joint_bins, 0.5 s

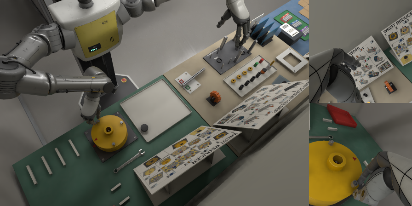R joints 116 58 -117 131 -101 85 -30, 450 -236 84, 0 0 -100, 53 -85 0, 5, tips 16 36 134, 17 67 136, 7 47 80, -11 43 71. L joints 80 83 -34 110 88 -98 46, 591 382 405, 0 0 -100, -100 0 0, 104, tips 9 10 133, 25 -112 135, 7 -113 135, -11 -113 131. Torso joints 646. Base. Camera 915 -279 1025, -35 31 -88, 60 80 4

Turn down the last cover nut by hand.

125 117 134 115 133 129 125 11 128 128 128 128 128 128 128 128 128 128 128 128 128 128 128 128 128 128 128 255 128 128 128 128 128 128 128 128 128 128 128 128 128 128 128 128
